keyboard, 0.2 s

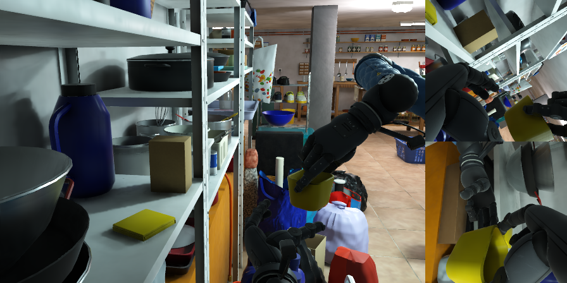R 189 227 678, -40 82 41, -76 -5 -65, 48, tips 16 2 124, 27 89 125, 6 45 63, -14 42 56. L 135 281 610, 69 -17 71, 72 0 -70, 92, tips 17 8 123, 29 -101 125, 6 -101 125, -13 -40 66. Camera 321, 0 22 98, 100 1 0

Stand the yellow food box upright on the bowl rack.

R> a26 r8 w18 e3 x16 L> a10 f2 s10
